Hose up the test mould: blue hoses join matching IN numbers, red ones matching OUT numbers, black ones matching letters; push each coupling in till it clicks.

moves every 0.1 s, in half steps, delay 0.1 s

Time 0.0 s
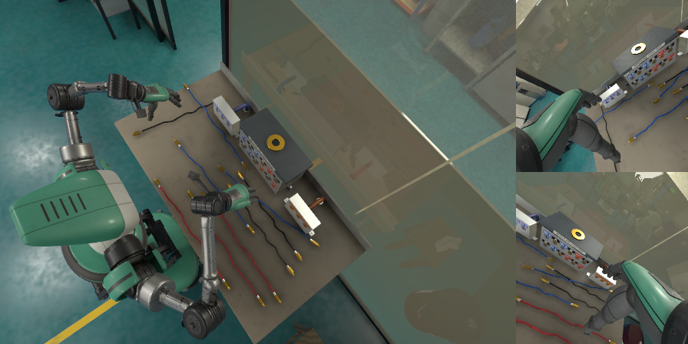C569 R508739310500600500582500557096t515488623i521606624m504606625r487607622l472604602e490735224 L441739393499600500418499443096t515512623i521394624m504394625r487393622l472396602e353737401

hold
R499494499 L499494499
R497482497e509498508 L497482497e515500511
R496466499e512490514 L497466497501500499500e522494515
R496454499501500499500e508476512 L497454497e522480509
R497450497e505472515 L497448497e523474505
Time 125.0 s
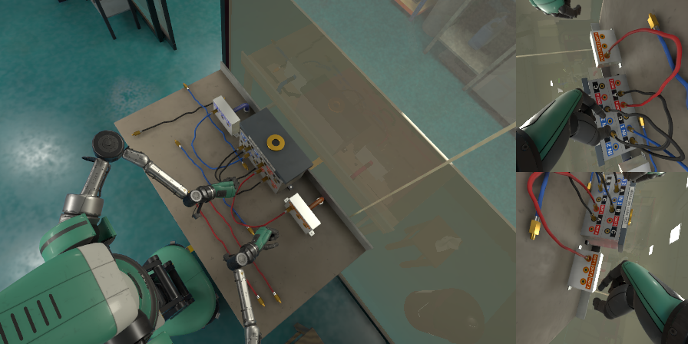C569 R550795286580560496507498600007t515531624i515562625m506543574r490540566l478539559e525755181 L504796346521560578403500525006t515468624i515437626m507457574r490460566l479461560e402730350

hold
hold
hold
hold
R501502484500508500500 L491502495500492500500
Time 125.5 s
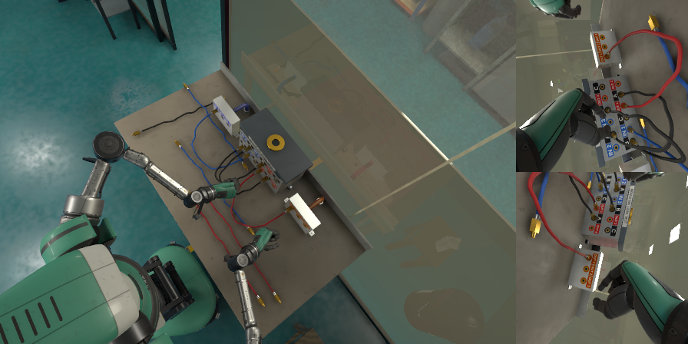C569 R551795286580560496507498600007t515531624i515562625m506543574r490540566l478539559e525755181 L505796345521560578403500525006t515468624i515437626m507457574r490460566l479461560e403730350

R503506464500518500500 L483506492500482500500
R502508448500526500500 L473508489500474500500
R503510438500532500500 L467510486500468500500
R503512435500534500500 L464512486500464500500
R502512432499534499500 L464512486501464501500e539510490
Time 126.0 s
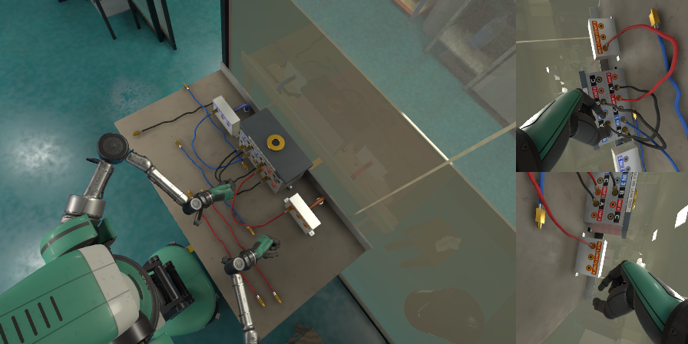C569 R551797275578560482525498597007t515531624i515562625m506543574r490540566l478539559e524757178 L498798343506560580400500508006t515468624i515437626m507457574r490460566l479461560e406732349

R505512432499536499500 L464512486501464501500e540506488
R504514433499536499500 L464514486500464500500
R504518433500536500500 L464520486500464500500
R504522433500536500500 L465522487500464500500
R503532435497534500500e495506490 L465532487501462501500
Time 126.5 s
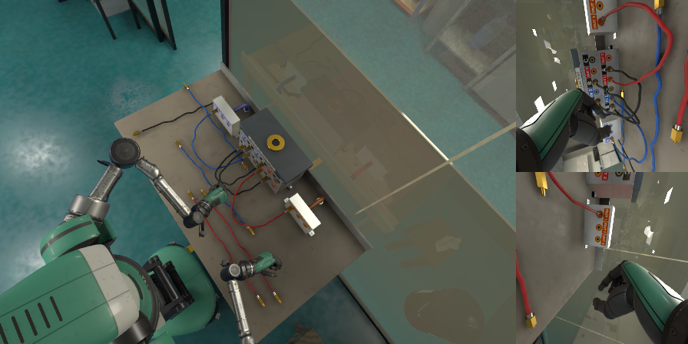C569 R552801256568560458554498584007t515531624i515562625m506543574r490540566l478539559e523759173 L487802340479560578403500474006t515468624i515437626m507457574r490460566l479461560e415736347

R501546436497534500500 L467546486501464501500
R503566446500528500500 L473568489500472500500
R501582460500520500500 L478582491499478501500
R502576474499512499500 L486576498499486501500e523542483
R502560486499506499500 L490560502500494500500
